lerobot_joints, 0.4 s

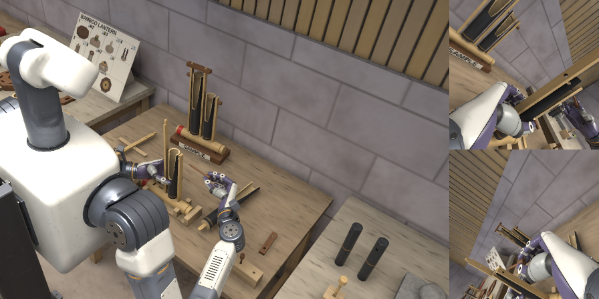R joints -9 24 -7 112 102 -34 15, 473 -103 259, 9 100 3, 100 -9 0, 6, tips 14 35 124, 21 56 125, 4 56 125, -12 70 122, -28 71 109. L joints 6 35 -40 91 -22 25 141, 479 54 145, 0 -100 0, -100 0 0, 33, tips 16 -19 126, 20 -66 125, 3 -67 125, -12 -84 122, -27 -86 109. Torso joints 736. Base. Camera -249 -607 1133, 64 41 -65, 61 -79 10
{"right_j1.pos": -8.8, "right_j2.pos": 24.5, "right_j3.pos": -6.9, "right_j4.pos": 112.3, "right_j5.pos": 102.1, "right_j6.pos": -33.5, "right_j7.pos": 14.8, "right_grip.pos": 6, "right_thumb_x.pos": 14.2, "right_thumb_y.pos": 35.3, "right_thumb_z.pos": 124.0, "right_index_x.pos": 20.9, "right_index_y.pos": 56.0, "right_index_z.pos": 125.5, "right_middle_x.pos": 3.8, "right_middle_y.pos": 56.5, "right_middle_z.pos": 124.7, "right_ring_x.pos": -12.4, "right_ring_y.pos": 69.7, "right_ring_z.pos": 121.9, "right_little_x.pos": -27.6, "right_little_y.pos": 71.5, "right_little_z.pos": 109.1, "left_j1.pos": 6.2, "left_j2.pos": 34.7, "left_j3.pos": -39.7, "left_j4.pos": 90.6, "left_j5.pos": -21.6, "left_j6.pos": 24.9, "left_j7.pos": 140.7, "left_grip.pos": 34, "left_thumb_x.pos": 15.7, "left_thumb_y.pos": -18.9, "left_thumb_z.pos": 125.5, "left_index_x.pos": 20.4, "left_index_y.pos": -66.4, "left_index_z.pos": 125.2, "left_middle_x.pos": 3.1, "left_middle_y.pos": -66.8, "left_middle_z.pos": 125.0, "left_ring_x.pos": -12.4, "left_ring_y.pos": -84.2, "left_ring_z.pos": 122.1, "left_little_x.pos": -27.5, "left_little_y.pos": -85.5, "left_little_z.pos": 109.0, "t1.pos": 736.2, "forward.pos": 0.0, "left.pos": 0.0, "turn_left.pos": 0.0}

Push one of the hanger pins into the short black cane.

{"right_j1.pos": -7.9, "right_j2.pos": 23.4, "right_j3.pos": -9.7, "right_j4.pos": 112.6, "right_j5.pos": 98.8, "right_j6.pos": -31.2, "right_j7.pos": 16.9, "right_grip.pos": 0, "right_thumb_x.pos": 14.4, "right_thumb_y.pos": 45.5, "right_thumb_z.pos": 120.9, "right_index_x.pos": 20.5, "right_index_y.pos": 50.7, "right_index_z.pos": 123.5, "right_middle_x.pos": 4.4, "right_middle_y.pos": 49.2, "right_middle_z.pos": 120.9, "right_ring_x.pos": -12.4, "right_ring_y.pos": 69.6, "right_ring_z.pos": 121.9, "right_little_x.pos": -27.5, "right_little_y.pos": 71.5, "right_little_z.pos": 109.1, "left_j1.pos": 6.2, "left_j2.pos": 34.7, "left_j3.pos": -39.7, "left_j4.pos": 90.7, "left_j5.pos": -21.6, "left_j6.pos": 24.9, "left_j7.pos": 140.8, "left_grip.pos": 19, "left_thumb_x.pos": 16.9, "left_thumb_y.pos": -27.2, "left_thumb_z.pos": 124.6, "left_index_x.pos": 20.3, "left_index_y.pos": -61.5, "left_index_z.pos": 123.9, "left_middle_x.pos": 3.1, "left_middle_y.pos": -61.3, "left_middle_z.pos": 124.0, "left_ring_x.pos": -12.4, "left_ring_y.pos": -84.0, "left_ring_z.pos": 122.1, "left_little_x.pos": -27.5, "left_little_y.pos": -85.6, "left_little_z.pos": 109.0, "t1.pos": 736.2, "forward.pos": 0.0, "left.pos": -0.1, "turn_left.pos": 0.0}
